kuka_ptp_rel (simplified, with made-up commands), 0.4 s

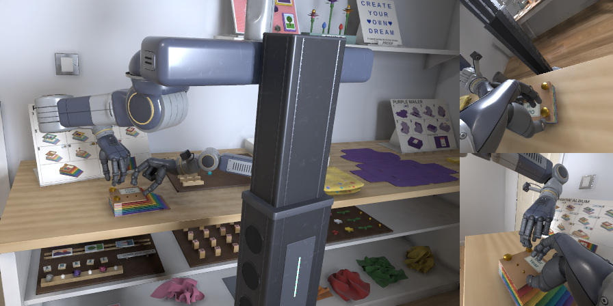R joints 46 21 -95 98 26 -26 28, 418 130 75, 7 67 -74, 82 39 43, 35, tips 12 19 125, 23 69 125, 6 69 125, -10 40 66, -22 39 60. L joints 29 78 -93 54 108 -107 -134, 476 201 88, 0 0 -100, 95 30 0, 31, tips 15 -24 124, 24 -69 126, 6 -70 125, -10 -40 66, -22 -39 59. Torso joints 583. Base. Camera -657 515 556, 79 -53 -30, -54 -84 6

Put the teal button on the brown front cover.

R: PTP_REL {A1 -2.07, A2 1.22, A3 4.43, A4 6.13, A5 -0.02, A6 -7.09, A7 1.99}
R: GRIP(32.1)
R: SET_thumb({thumb_x 6.2, thumb_y 13.0, thumb_z -0.2})
L: PTP_REL {A1 0.08, A2 -0.02, A3 -0.01, A4 0.11, A5 -0.01, A6 0.04, A7 0.01}
